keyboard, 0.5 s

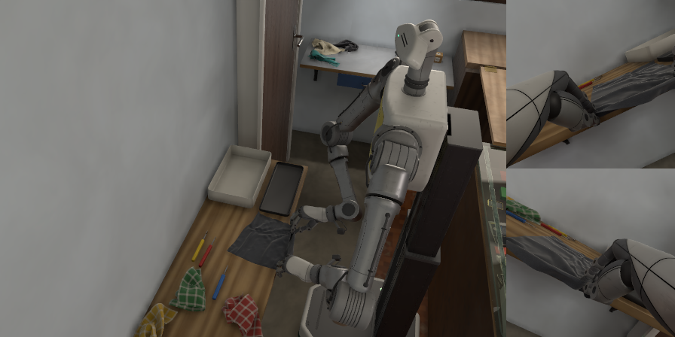R 179 1357 1181, -52 85 -2, -83 -50 25, 0, tips 18 47 132, 26 59 137, 5 53 133, -11 57 132. L 124 1356 995, -40 84 37, 83 50 -25, 0, tips 17 -44 135, 22 -57 136, 8 -52 136, -11 -51 132. Base. Camera 1371, 1 66 75, 100 -1 0

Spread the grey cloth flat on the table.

R> z35 thumb -2 -14 1 index -1 12 -1 middle 1 11 -1 ring 0 9 -2
